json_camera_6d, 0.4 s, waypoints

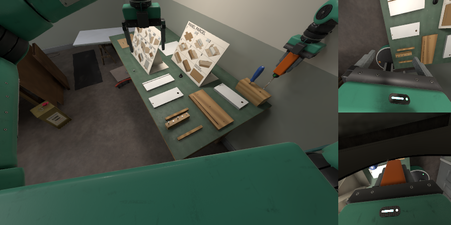R 570 -227 558, 1 57 82, 47 73 -50, 42. L -84 -254 437, 0 57 82, 99 -13 9, 110. Base. Head -9 55. Camera 580, 0 -56 -83
{"right": {"position": [0.570, -0.227, 0.558], "rotation": [0.884, -0.388, 0.260, 0.467, 0.728, -0.503], "gripper": 0.042}, "left": {"position": [-0.084, -0.254, 0.437], "rotation": [-0.155, -0.814, 0.560, 0.988, -0.128, 0.088], "gripper": 0.110}, "base": [0.000, 0.000, 0.000], "head": [-0.155, 0.967]}

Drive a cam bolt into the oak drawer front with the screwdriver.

{"right": {"position": [0.567, -0.227, 0.554], "rotation": [0.884, -0.389, 0.258, 0.467, 0.728, -0.503], "gripper": 0.032}, "left": {"position": [-0.087, -0.253, 0.435], "rotation": [-0.155, -0.815, 0.559, 0.988, -0.130, 0.086], "gripper": 0.110}, "base": [-0.013, 0.068, 0.000], "head": [-0.155, 0.967]}
